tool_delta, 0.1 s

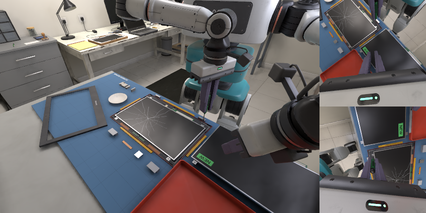R 150 342 436, 0 100 0, -88 0 -47, 13. L 169 323 251, -14 87 48, 96 0 29, 14. Base. Camera 443, -1 61 79, 100 2 0

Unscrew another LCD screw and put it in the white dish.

R500500496500500521487 L500500500
